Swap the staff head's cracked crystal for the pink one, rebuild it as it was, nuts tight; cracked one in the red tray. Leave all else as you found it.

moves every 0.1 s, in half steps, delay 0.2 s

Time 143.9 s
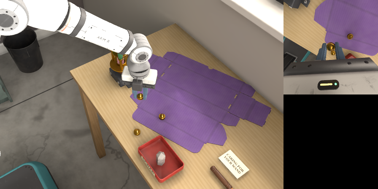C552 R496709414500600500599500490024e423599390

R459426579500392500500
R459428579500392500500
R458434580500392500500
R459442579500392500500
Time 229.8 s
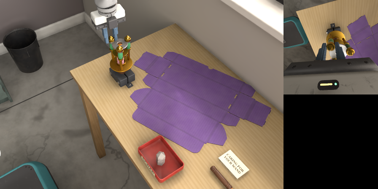C552 R470688461500600500597500526025e404590409

R499498499500620500500
R499498499500618500504
R499498499501618501500
R499498499501618501500
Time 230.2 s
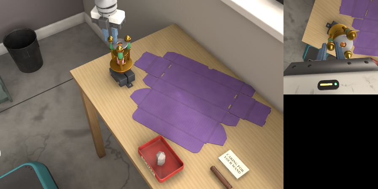C552 R470688461500600500589500454024e404590409

R499498499501618501500
R499498499501618501500
R499498499503618500500
R499498499503618500500
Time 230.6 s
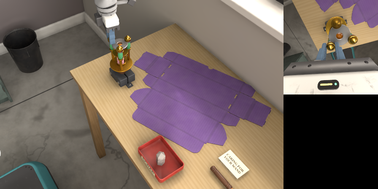C552 R470688461500600499526499403024e404590409

R500498497501618501500
R500498497501620501500
R500498497501620501500
R500498497500618500500
